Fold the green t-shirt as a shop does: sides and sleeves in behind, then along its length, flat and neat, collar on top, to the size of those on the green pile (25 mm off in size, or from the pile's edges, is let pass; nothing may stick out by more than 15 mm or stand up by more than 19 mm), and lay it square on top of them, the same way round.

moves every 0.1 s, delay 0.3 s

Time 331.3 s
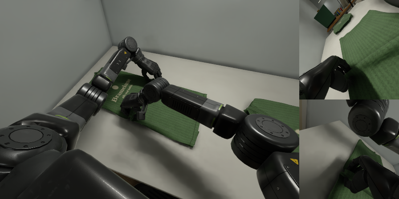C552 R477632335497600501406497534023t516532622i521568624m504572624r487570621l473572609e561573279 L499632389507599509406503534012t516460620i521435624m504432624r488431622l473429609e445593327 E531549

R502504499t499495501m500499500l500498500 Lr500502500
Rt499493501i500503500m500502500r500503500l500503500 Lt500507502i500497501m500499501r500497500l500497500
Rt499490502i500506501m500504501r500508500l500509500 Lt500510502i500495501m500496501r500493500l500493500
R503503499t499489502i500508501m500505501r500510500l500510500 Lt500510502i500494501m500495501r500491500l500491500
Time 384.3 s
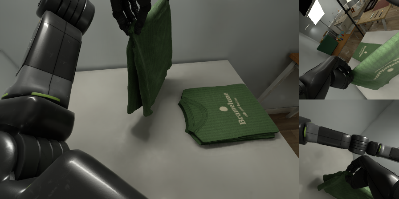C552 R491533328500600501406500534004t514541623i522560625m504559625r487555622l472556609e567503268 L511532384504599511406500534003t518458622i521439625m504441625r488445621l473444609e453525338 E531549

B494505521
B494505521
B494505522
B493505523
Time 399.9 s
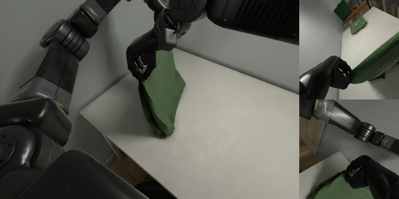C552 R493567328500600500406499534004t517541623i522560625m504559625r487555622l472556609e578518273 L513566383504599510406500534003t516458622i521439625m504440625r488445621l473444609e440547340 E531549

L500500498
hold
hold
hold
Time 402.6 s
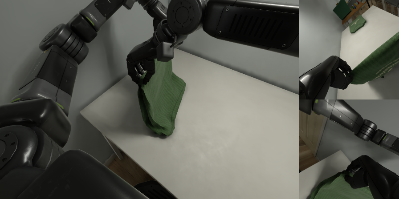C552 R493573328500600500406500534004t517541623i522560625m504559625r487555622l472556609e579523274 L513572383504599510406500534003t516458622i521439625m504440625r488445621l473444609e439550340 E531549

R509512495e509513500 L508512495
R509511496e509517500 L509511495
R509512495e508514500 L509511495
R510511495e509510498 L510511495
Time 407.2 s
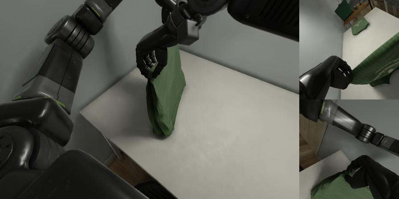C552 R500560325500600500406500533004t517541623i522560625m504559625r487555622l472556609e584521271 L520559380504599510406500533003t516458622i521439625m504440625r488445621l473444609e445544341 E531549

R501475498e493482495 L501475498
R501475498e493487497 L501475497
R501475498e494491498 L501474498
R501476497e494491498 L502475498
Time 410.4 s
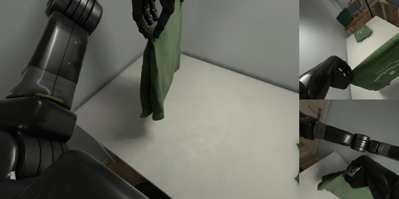C552 R502533325500600500406500533004t517541623i522560625m504559625r487555622l472556609e577504265 L521532380504599510406500533003t516458622i521439625m504440625r488445621l473444609e457526338 E531549

B505496481
B505496480
B505495479
B505495478
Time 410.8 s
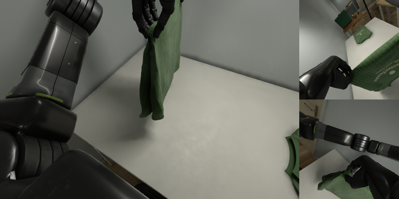C552 R501533325500600500406500533004t516541623i522560625m504559625r487555622l472556609e577504266 L521532380504599510406500533003t516458622i521439625m504440625r488445621l473444609e457526338 E531549

B505495477
B505494476
B505494477
B505494476
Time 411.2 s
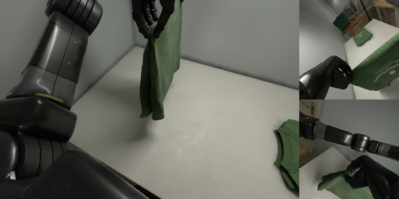C552 R501533325500600500406500533004t516541623i522560625m504559625r487555622l472556609e577504265 L521532380504599510406500533003t516458622i521439625m504440625r488445621l473444609e457526338 E531549

B505495476
B505495475
B506494475
B506494475
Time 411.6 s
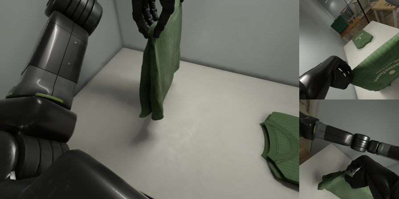C552 R501533325500600500406500533004t516541623i522560625m504559625r487555622l472556609e577504266 L521532380504599510406500533003t516458622i521439625m504440625r488445621l473444609e457526338 E531549

B506494475
B505494475
B505494476
L500498498501500500500 B505495476
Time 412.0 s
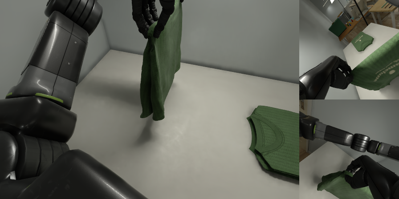C552 R501533325500600500406500533004t516541623i522560625m504559625r487555622l472556609e577504265 L521532380504599510406500533003t516458622i521439625m504440625r488445621l473444609e457526338 E531549

B505495476
L500499499 B505495476
B506494477
B505495478
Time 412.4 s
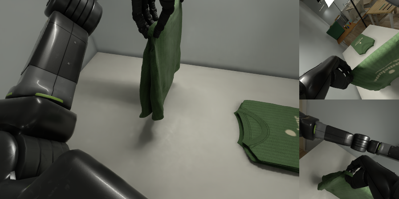C552 R501533325500600500406500533004t516541623i522560625m504559625r487555622l472556609e577504266 L521532380504599511406500533003t517458622i521439625m504440625r488445621l473444609e457526338 E531549

B505495478
B505495479
B505495480
B504496481
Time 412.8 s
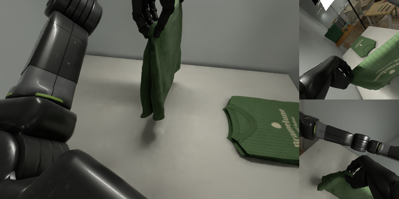C552 R501533325500600500406500533004t515541623i522560625m504559625r487555622l472556609e577504265 L521532380504599511406500533003t517458622i521439625m504441625r488445621l473444609e456526338 E531549

B504496481
B504496482
B504496483
B503496485
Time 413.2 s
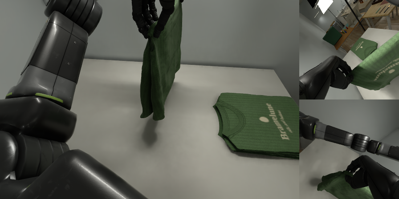C552 R501533325500600500406500533004t515541623i522560625m504559625r487555622l472556609e577504265 L521532380504599511406500533003t517458622i521439625m504441625r488445621l473444609e457526338 E531549

B503496486
B503497487
B503498488
B502498490
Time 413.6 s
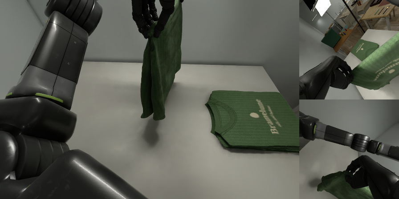C552 R501533325500600500406500533004t515541623i522560625m504559625r487555622l472556609e577504265 L521532380504599511406500533003t517458622i521439625m504441625r488445621l473444609e457526338 E531549

B502498491
B502498492
B501498493
B501499495
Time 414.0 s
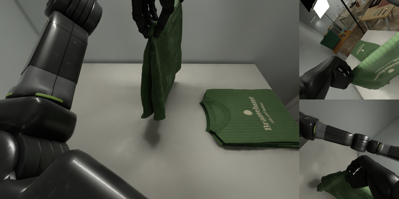C552 R501533325500600500406500533004t515541623i522560625m504559625r487555622l472556609e577504265 L521532380504599511406500533003t517458622i521439625m504441625r488445621l473444609e457526338 E531549

B501499497
B501500498
hold
hold
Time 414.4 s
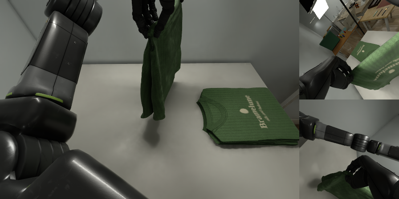C552 R501533325500600500406500533004t515541623i522560625m504559625r487555622l472556609e577504266 L521532380504599511406500533003t517458622i521439625m504441625r488445621l473444609e456526338 E531549

hold
hold
hold
hold
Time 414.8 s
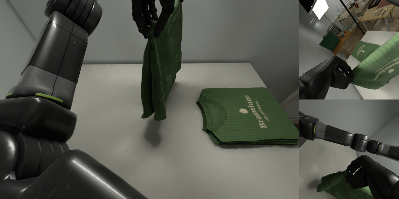C552 R501533325500600500406500533004t515541623i522560625m504559625r487555622l472556609e577504265 L521532380504599511406500533003t517458622i521439625m504441625r488445621l473444609e457526338 E531549

hold
hold
hold
hold
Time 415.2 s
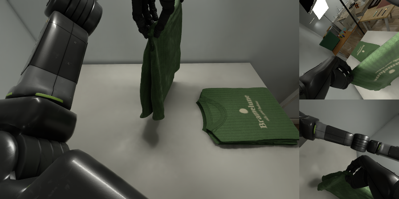C552 R501533325500600500406500533004t515541623i522560625m504559625r487555622l472556609e577504266 L521532380504599511406500533003t517458622i521439625m504441625r488445621l473444609e457526338 E531549

hold
hold
hold
hold
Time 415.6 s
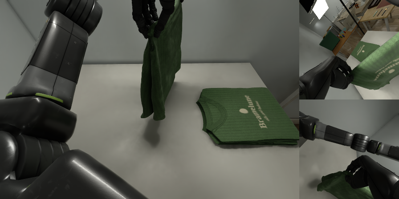C552 R501533325500600500406500533004t515541623i522560625m504559625r487555622l472556609e577504266 L521532380504599511406500533003t517458622i521439625m504441625r488445621l473444609e457526338 E531549

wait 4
R502499496500499500500 L499499496500499500500
R503499493500498500500 L498499495500498500500
R505500490500496500500 L497500493500497500500
R506501488500495500500 L497500491500497500500
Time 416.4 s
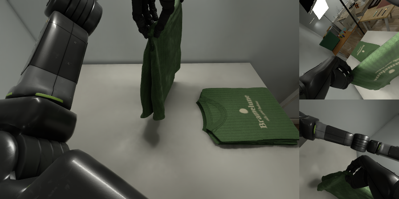C552 R502533324500600500406500533004t515541623i522560625m504559625r487555622l472556609e578504265 L521532380504599511406500533003t517458622i521439625m504441625r488445621l473444609e456526338 E531549

R508502485500494500500 L496502488500495500500
R509502483500493500500 L495502487500494500500
R510503482500492500500 L494503487500494500500
R510505483500492500500 L495504487500494500500
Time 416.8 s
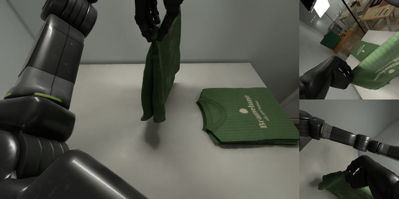C552 R504534320500600500404500527004t515541623i522560625m504559625r487555622l472556609e581506265 L520533377503599511404500528003t517458622i521439625m504441625r488445621l473444609e451528339 E531549

R511505484500493501500 L496505486500494500500
R511505484500493501500e513505495 L496505485500494500500
R512507483500493500500 L496506485500495500500
R512508483500493499500 L496508485500495501500
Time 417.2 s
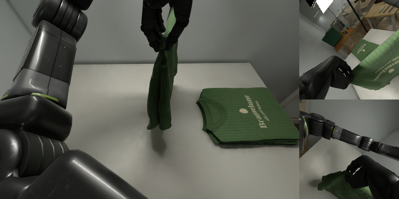C552 R508536314500600500401500516004t515541623i522560625m504559625r487555622l472556609e588509263 L517535372502599511402500520003t517458622i521439625m504441625r488445621l473444609e444532339 E531549

R511509486499493500500 L497509487500495501500
R511511489499493500500 L498511490500495500500
R510516493500495500500 L501515494500496500500
R510518496 L504518497
